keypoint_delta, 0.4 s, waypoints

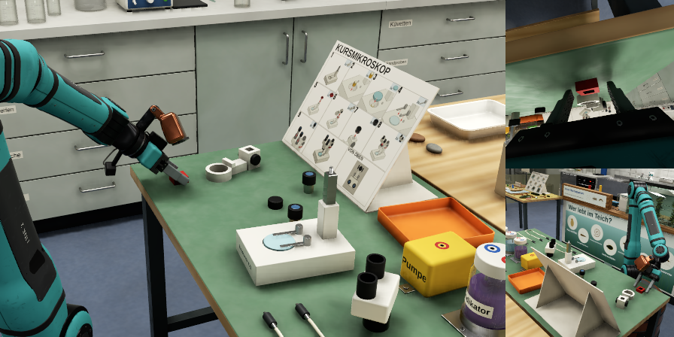R -166 665 1370, 64 70 32, -45 0 89, 63. Camera 685, 1 43 90, 100 -1 0

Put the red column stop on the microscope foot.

R501502500482501535518500464
